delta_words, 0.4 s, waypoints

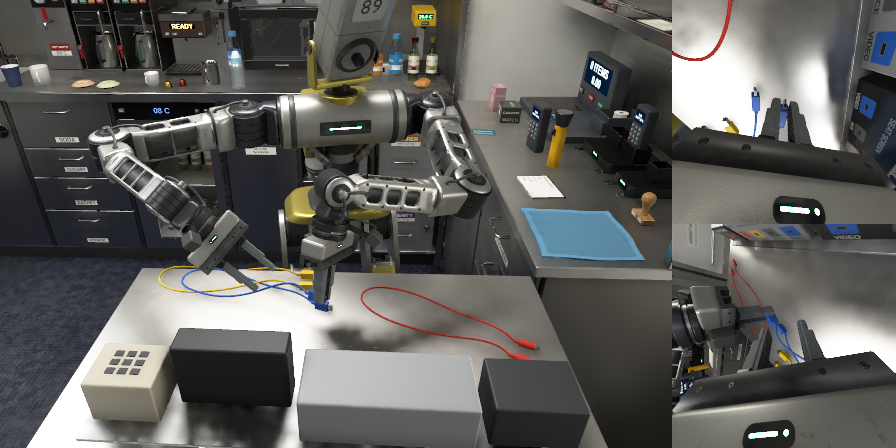R -146 556 746, 74 65 -18, -64 61 -46, 37. L -35 610 753, -13 97 -22, -50 -26 -83, 12. Base. Camera 676, -1 52 86, 100 1 0

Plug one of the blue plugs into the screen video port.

R right 16 down 7 away 4 tipaway 3 ccw 3 tipright 3 L right 2 up 4 away 2 tipnear 4 cw 3 tipleft 3 close 12 B500500500
